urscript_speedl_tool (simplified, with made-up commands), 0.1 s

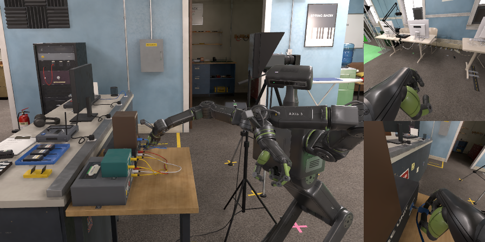R -222 648 1758, -45 90 -1, -1 0 100, 1, tips 18 36 106, 18 58 108, 7 45 63, -10 43 56, -22 42 51. L 235 409 799, -37 85 -36, -70 -1 71, 12, tips 17 -27 106, 18 -66 108, 6 -43 74, -10 -40 66, -21 -39 59. Base. Camera 1516, 0 26 96, 100 1 0

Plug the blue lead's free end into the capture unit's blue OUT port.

right: speedl(in_tool([0.021, -0.002, 0.008, -0.01, 0.11, 0.00]), a=5)
right: rq_move(255)
right: set_thumb([-0.003, -0.037, 0.030])
right: set_index([-0.010, 0.032, 0.040])
right: set_middle([0.000, 0.000, 0.000])
right: set_ring([0.000, 0.010, -0.010])
right: set_little([-0.004, 0.011, -0.009])
left: speedl(in_tool([-0.003, -0.004, -0.004, 0.00, 0.00, 0.00]), a=5)
left: rq_move(223)
left: set_thumb([0.000, 0.000, 0.000])
left: set_index([0.000, 0.000, 0.000])
left: set_middle([0.000, 0.000, 0.000])
left: set_ring([0.000, 0.000, 0.000])
left: set_little([0.000, 0.000, 0.000])
set_base([0.000, 0.000, 0.00])
